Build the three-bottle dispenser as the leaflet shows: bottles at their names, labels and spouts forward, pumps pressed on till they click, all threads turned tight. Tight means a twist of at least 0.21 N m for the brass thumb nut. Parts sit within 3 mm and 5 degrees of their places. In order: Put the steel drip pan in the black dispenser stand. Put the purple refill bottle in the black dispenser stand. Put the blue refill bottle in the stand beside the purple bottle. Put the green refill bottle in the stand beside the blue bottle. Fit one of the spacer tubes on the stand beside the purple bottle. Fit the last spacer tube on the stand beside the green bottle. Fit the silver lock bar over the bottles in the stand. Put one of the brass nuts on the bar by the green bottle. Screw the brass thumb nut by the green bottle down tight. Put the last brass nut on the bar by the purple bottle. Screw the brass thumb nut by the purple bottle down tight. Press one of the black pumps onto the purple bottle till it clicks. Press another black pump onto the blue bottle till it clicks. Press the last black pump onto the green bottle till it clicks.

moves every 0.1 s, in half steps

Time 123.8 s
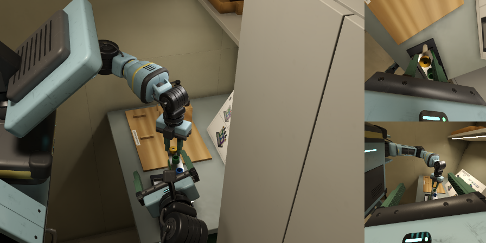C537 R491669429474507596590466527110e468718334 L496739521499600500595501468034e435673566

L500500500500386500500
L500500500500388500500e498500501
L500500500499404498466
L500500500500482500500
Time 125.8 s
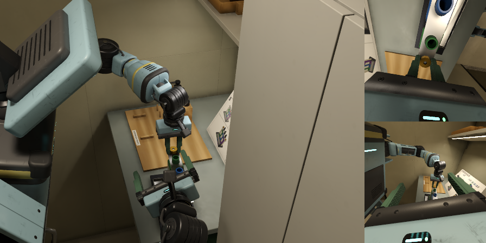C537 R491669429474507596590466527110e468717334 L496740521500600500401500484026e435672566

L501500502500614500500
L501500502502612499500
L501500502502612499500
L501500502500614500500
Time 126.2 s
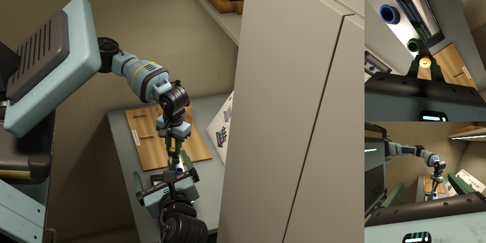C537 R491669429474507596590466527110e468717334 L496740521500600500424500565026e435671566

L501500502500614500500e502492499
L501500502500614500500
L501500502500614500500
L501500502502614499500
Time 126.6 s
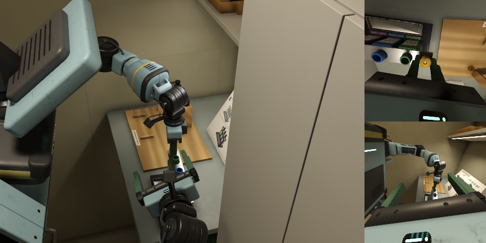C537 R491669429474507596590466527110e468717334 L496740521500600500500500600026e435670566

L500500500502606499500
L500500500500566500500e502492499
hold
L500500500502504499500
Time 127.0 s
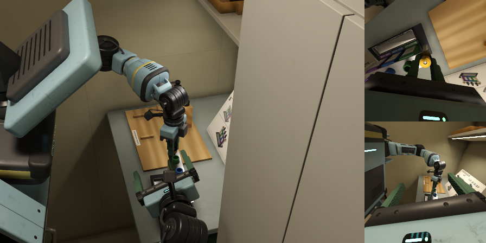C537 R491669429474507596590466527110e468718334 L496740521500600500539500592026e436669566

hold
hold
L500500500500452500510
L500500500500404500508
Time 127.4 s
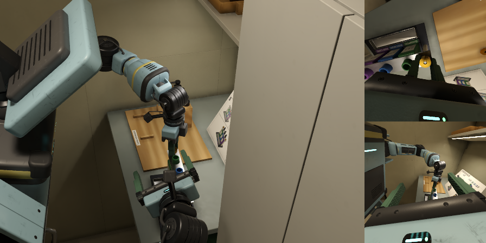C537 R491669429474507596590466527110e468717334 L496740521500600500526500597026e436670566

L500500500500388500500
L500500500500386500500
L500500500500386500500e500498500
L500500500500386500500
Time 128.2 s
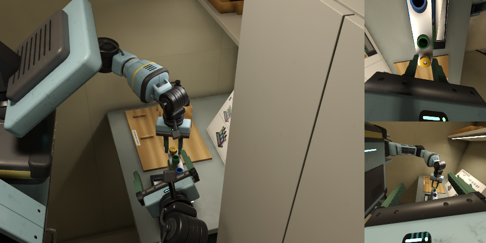C537 R491669429474507596590466527110e468717334 L496740521500600500400500500034e435671566

L500500500500386500500
L500500500500386500500
L500500500500386500500e500500500
L500500500500388500500
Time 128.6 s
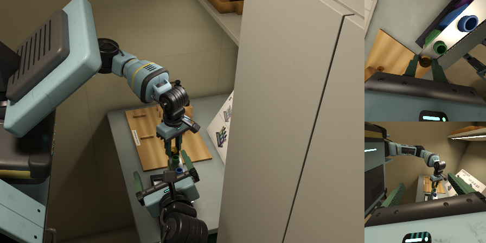C537 R491669429474507596590466527110e468717334 L496740521500600501435500424034e435672566

L500500500500388500500
L500500500499386498500
L500500500499386498500e499498503
L500500500498386501500
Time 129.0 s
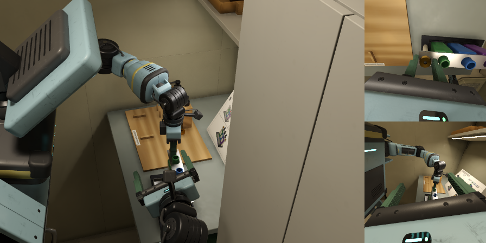C537 R491669429474507596590466527110e468718334 L496740521500600500516500401034e435672566

L500500500498386501500
L500498500500386500500
L500500500500388500500
L500500500500388500500e500500500
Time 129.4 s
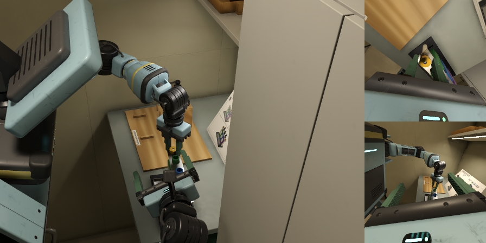C537 R491669429474507596590466527110e468718334 L496740521500600500585500448034e435674566

L500502500500386500500
L500500500500386500500
L500500500500386500500
L500500500500402500466e500498500
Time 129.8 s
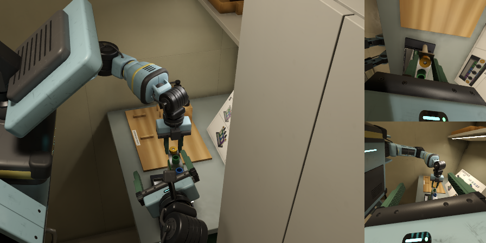C537 R491669429474507596590466527110e468718334 L496740521500600501598500521034e435674566

L500500500500482500500
L500500500500568500500
L500498500500608500500
L500498500500614500500
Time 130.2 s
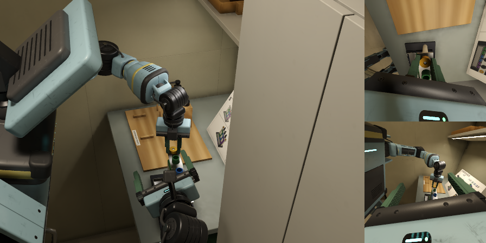C537 R491669429474507596590466527110e468718334 L496740521500600500598500482026e435674566

L500500500500612500500e502492499
L500500500500614500500
L500498500500614500500
L500498500502614499500
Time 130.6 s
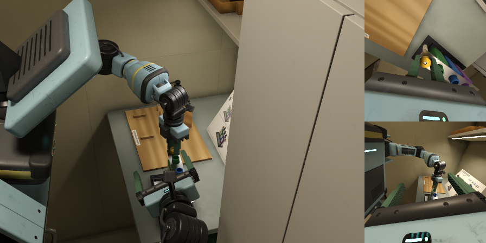C537 R491669429474507596590466527110e468718334 L496740521500600500551500414026e435673566

L500498500502614499500
L500498500500614500500e502490499
L500498500500614500500
L500500500500614500500
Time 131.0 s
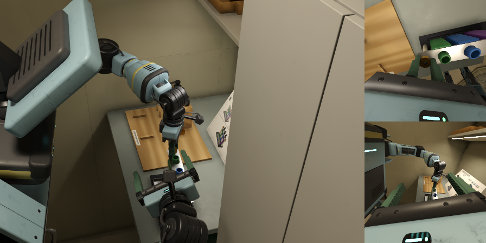C537 R491669429474507596590466527110e468718334 L496740521500600500467500406026e435672566

L498500501502612499500
L498500501502614499500
L500500500503614501500e502492499
L500500500503614501500
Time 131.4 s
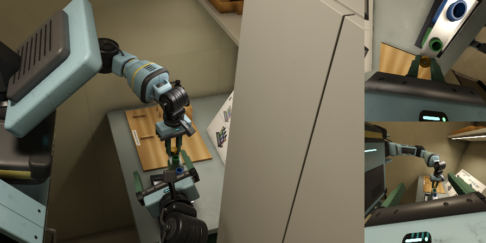C537 R491669429474507596590466527110e468718334 L496740521500600500411500454026e435672566

L500500500500614500500
L500500500500614500500
L501500502500612500500e500492500
L501500502500614500500
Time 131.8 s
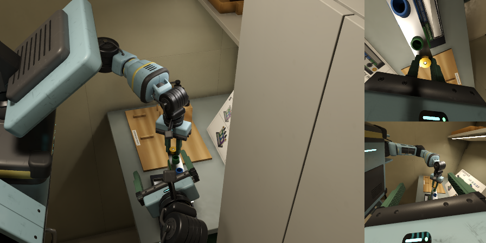C537 R491669429474507596590466527110e468717334 L496740521500600500412500547026e435671566

L501500502502614499500
L501498502502614499500
L500498500500614500500
L500500500500614500500e502492499
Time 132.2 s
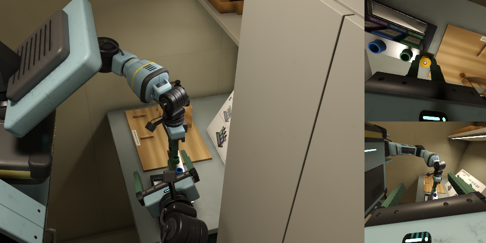C537 R491669429474507596590466527110e468717334 L496740521500600500479500598026e435671566

L500500500500614500500
L500500500502606499500
L500498500502566499500
hold
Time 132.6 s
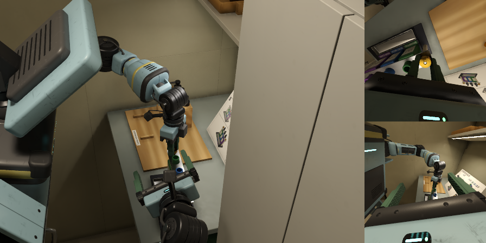C537 R491669429474507596590466527110e468718334 L496740521500600500539500592026e435670566

L500498500500504500500
hold
hold
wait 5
L500496500500454500510
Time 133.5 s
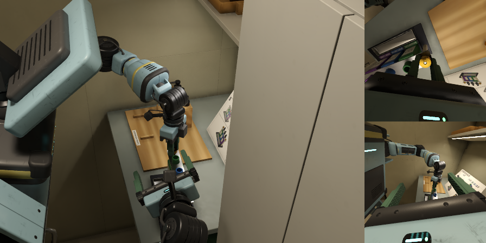C537 R491669429474507596590466527110e468717334 L496740521500600500540500592026e435670566

L500496500500408500508
L500496500500394500500e502496499
L502496499500394500500
L502496499500392500500
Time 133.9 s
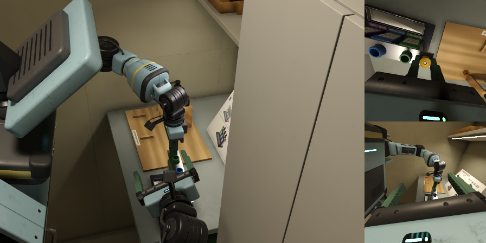C537 R491669429474507596590466527110e468718334 L496740521500600500467500594028e436670566

L500498500500392500500
L498502501498392501500
L500500500498392501500e500498500
L500500500500394500500
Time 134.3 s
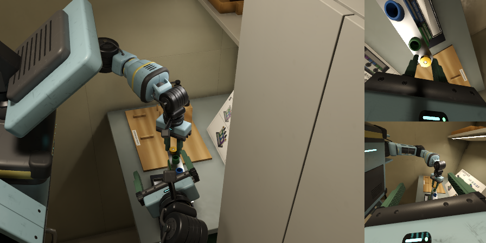C537 R491669429474507596590466527110e468718334 L496740521500600500408500540034e435671566

L500500500500394500500
L498502501500392500500
L500500500500392500500
L500500500500394500500e500498500
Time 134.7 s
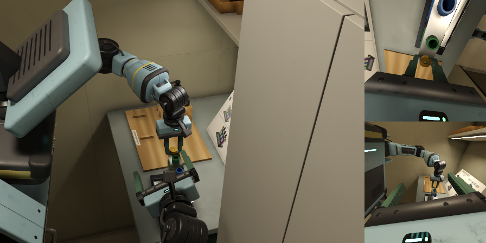C537 R491669429474507596590466527110e468718334 L496740521500600500408500461034e435672566

L500500500500392500500
L500500500500392500500
L500502500500394500500
L500500500499392498500e498500501
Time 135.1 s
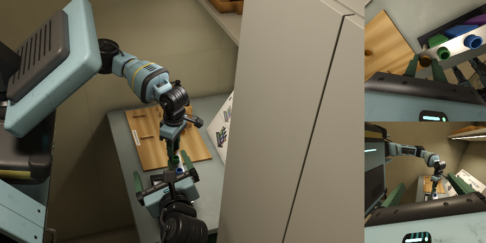C537 R491669429474507596590466527110e468718334 L496740521499600501466500406034e435672566

L500498500499392498500
L500498500500392500500
L500502500500394500500
L500500500500394500500e500500500
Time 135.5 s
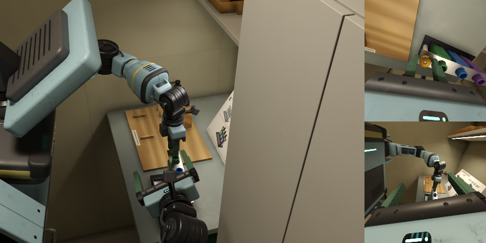C537 R491669429474507596590466527110e468717334 L496740521500600501545501411034e435673566

L500500500500392500500
L500500500500392500500
L500500500498408501466
L500500500500484500500
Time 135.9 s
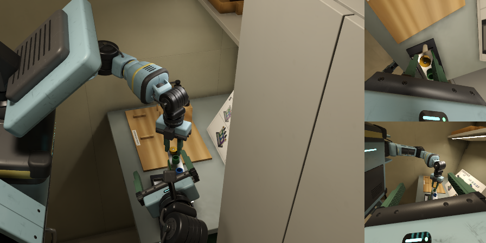C537 R491669429474507596590466527110e468717334 L496740521499600500595501468034e435674566

L500500500500566500500e503492501
L500500500500604500500
L500500500500610500500
L500500500500610500500
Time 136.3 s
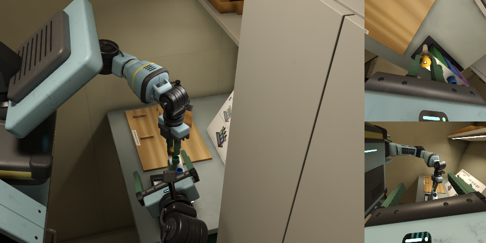C537 R491669429474507596590466527110e468718334 L496740521500600500557500417026e435673566

L500500500500610500500e501492497
L500500500500610500500
L500500500500610500500
L500500500502608499500
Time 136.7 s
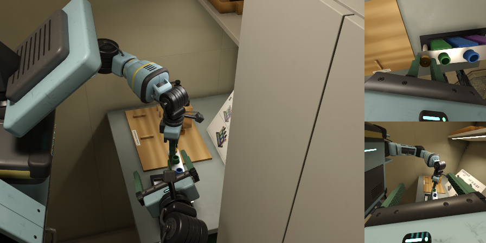C537 R491669429474507596590466527110e468717334 L496740521499600500487500401026e435672566

L500500500502610499500
L500500500500610500500e502492499
L500500500500610500500
L500500500500610500500
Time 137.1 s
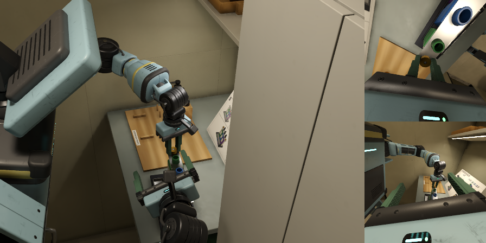C537 R491669429474507596590466527110e468717334 L496740521499600500412500452026e435671566

L500500500500608500500
L500500500500608500500
L500500500500610500500e502492499
L500500500500610500500
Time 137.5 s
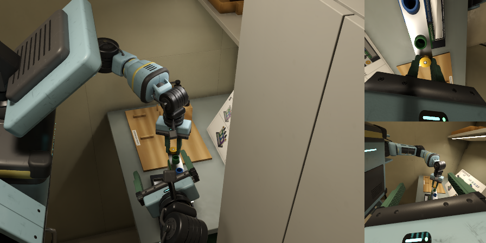C537 R491669429474507596590466527110e468717334 L496740521499600500405499532026e435671566

L500500500502610499500
L500500500502610499500
L500500500500602500500
L500500500500564500500
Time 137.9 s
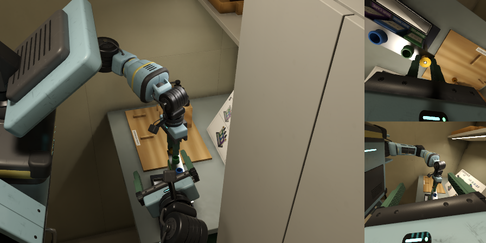C537 R491669429474507596590466527110e468717334 L496740521500600500458500591026e435671566

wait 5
L500502500
hold
hold
L500502500500522500500e502494499
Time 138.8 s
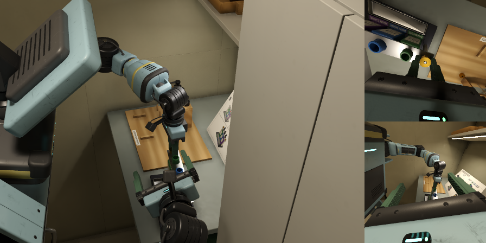C537 R491669429474507596590466527110e468717334 L496740521500600500467500594026e435671566

L500502500500542500500
L500502500500548500500
L500502500500550500500
L500502500500550500500
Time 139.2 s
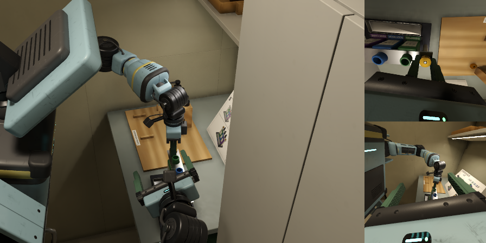C537 R491669429474507596590466527110e468718334 L496740521500600500500500600027e435670566

L500502500500550500500
L500502500500550500500
L500502500500546500500
L500502500502530499500
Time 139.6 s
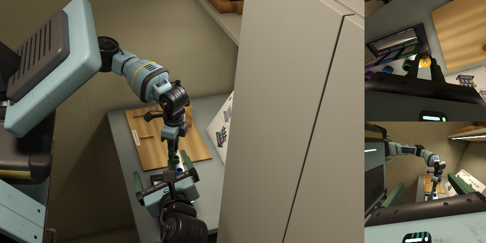C537 R491669429474507596590466527110e468717334 L496740521500600500536500593027e435670566

hold
hold
L500502500500500500510
L500502500500500500507
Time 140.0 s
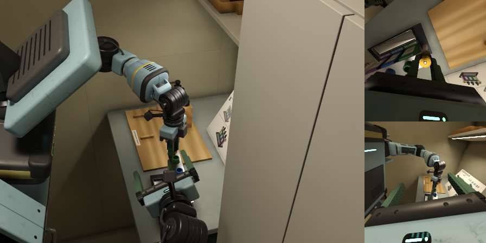C537 R491669429474507596590466527110e468717334 L496740521500600500540500592034e435670566

hold
hold
L500498500500494500500
L500498500500464500500e504494499
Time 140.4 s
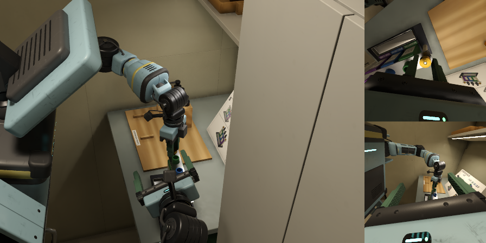C537 R491669429474507596590466527110e468717334 L496740521500600500538500592033e435670566

L502500499500432500500
L502500499500420500500
L500498500500416500500
L500500500498416501500
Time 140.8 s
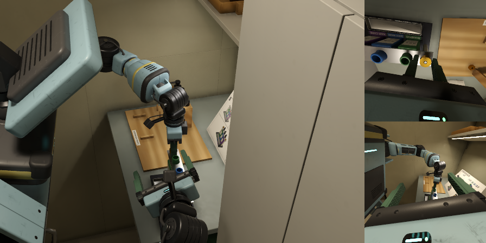C537 R491669429474507596590466527110e468718334 L496740521500600501483499599033e436670566

L500502500498422501467e498498501
L500502500500452500500
L500500500500484500500
hold
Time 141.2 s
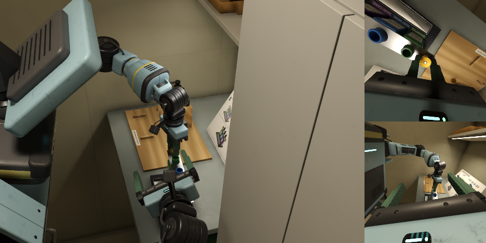C537 R491669429474507596590466527110e468718334 L496740521500600500448499585027e436670566

L500500500500502500500
L500500500500520500500
L500500500500542500500
L500500500500552500500
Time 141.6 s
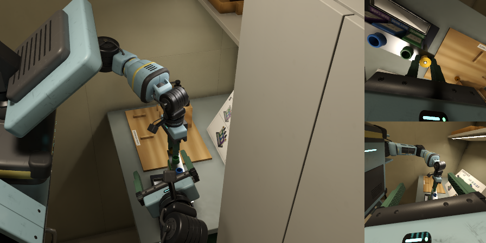C537 R491669429474507596590466527110e468718334 L496740521499600500461500592027e436670566

L500500500500552500500
L500500500500552500500
L500500500500552500500
L500500500500550500500
